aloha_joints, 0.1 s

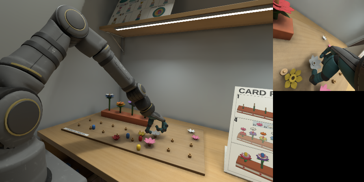R joints -23 35 -34 108 -22 14 62, 538 -100 29, 0 0 -100, 74 -68 0, 28, tips 13 11 90, 13 68 91, 5 37 62. Torso joints 498. Base. Camera -11 -340 314, 83 54 -16, 55 -83 5
[-0.405, 0.616, -0.588, 1.884, -0.391, 0.242, 1.090, 0.35, 0.013, 0.011, 0.090, 0.013, 0.068, 0.091, 0.005, 0.037, 0.062, 0.498, 0.000, 0.000, 0.000]

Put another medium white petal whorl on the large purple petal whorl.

[-0.409, 0.627, -0.590, 1.885, -0.390, 0.232, 1.097, 0.35, 0.013, 0.012, 0.090, 0.013, 0.066, 0.091, 0.005, 0.037, 0.063, 0.498, 0.000, 0.000, 0.000]
